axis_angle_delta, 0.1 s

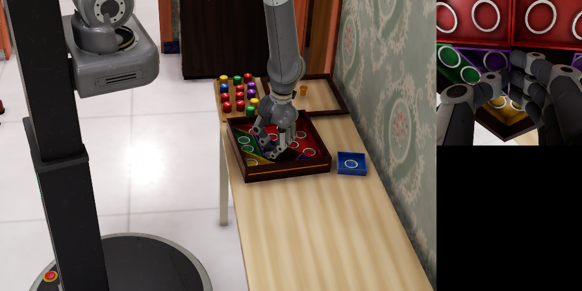R 500 -17 732, -6 10 -99, 55 -83 -11, 0, tips 0 -10 175, 30 9 178, 0 9 177, -30 10 177. Base. Camera -188 -1288 1814, 30 74 -60, 93 -38 0

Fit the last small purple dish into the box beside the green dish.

position: -0.2 0.3 -0.6; rotation: 0.44 -0.81 -0.39 0.1; thumb: 0.0 2.8 -1.6; index: 0.0 -1.6 -0.8; middle: 0.0 -1.4 -0.7; ring: 0.0 -1.5 -0.7
